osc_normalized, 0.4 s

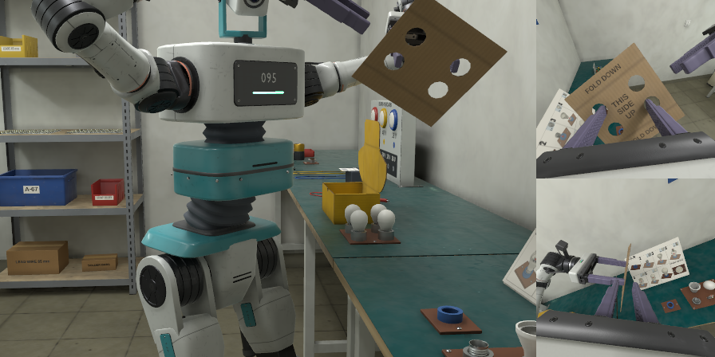R 432 -65 513, 50 71 -50, 50 -71 -50, 31. L 501 49 443, 50 -70 -50, -78 -62 10, 91. Base. Camera 1027 -949 393, -67 73 -15, 73 68 0

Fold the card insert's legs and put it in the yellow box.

[0.000, 0.000, 0.000, 0.000, 0.000, 0.000, 0.52, 0.000, 0.000, 0.000, 0.000, 0.000, 0.000, -0.36, -0.360, 0.005, -0.052]
